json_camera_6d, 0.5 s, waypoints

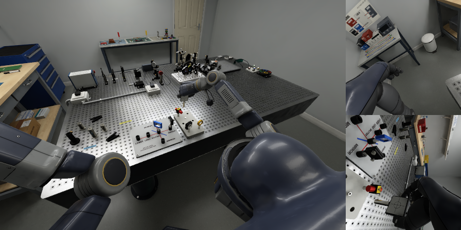R 68 -113 760, -7 13 99, -99 8 -9, 28, tips 15 16 124, 16 73 125, 7 44 63, -10 41 57, -21 41 52. L -438 151 241, 2 69 72, 86 -37 33, 96, tips 15 12 123, 21 -106 124, 4 -106 125, -13 -107 122, -28 -104 102. Base. Head -36 42. Camera 607, 0 -74 -67
{"right": {"position": [0.068, -0.113, 0.760], "rotation": [0.091, 0.988, -0.126, -0.993, 0.081, -0.086], "gripper": 0.028, "thumb": [0.015, 0.016, 0.124], "index": [0.016, 0.073, 0.125], "middle": [0.007, 0.044, 0.063], "ring": [-0.010, 0.041, 0.057], "little": [-0.021, 0.041, 0.052]}, "left": {"position": [-0.438, 0.151, 0.241], "rotation": [-0.502, -0.618, 0.606, 0.865, -0.374, 0.335], "gripper": 0.096, "thumb": [0.015, 0.012, 0.123], "index": [0.021, -0.106, 0.124], "middle": [0.004, -0.106, 0.125], "ring": [-0.013, -0.107, 0.122], "little": [-0.028, -0.104, 0.102]}, "base": [0.000, 0.000, 0.000], "head": [-0.636, 0.732]}

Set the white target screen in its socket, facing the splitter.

{"right": {"position": [-0.041, -0.084, 0.722], "rotation": [0.229, 0.968, -0.104, -0.953, 0.201, -0.228], "gripper": 0.013, "thumb": [0.016, 0.033, 0.121], "index": [0.018, 0.055, 0.121], "middle": [0.007, 0.045, 0.062], "ring": [-0.010, 0.043, 0.056], "little": [-0.021, 0.041, 0.051]}, "left": {"position": [-0.439, 0.150, 0.241], "rotation": [-0.502, -0.618, 0.605, 0.865, -0.375, 0.334], "gripper": 0.096, "thumb": [0.015, 0.012, 0.123], "index": [0.021, -0.106, 0.124], "middle": [0.004, -0.106, 0.125], "ring": [-0.013, -0.107, 0.122], "little": [-0.028, -0.104, 0.102]}, "base": [0.000, 0.000, 0.000], "head": [-0.636, 0.732]}
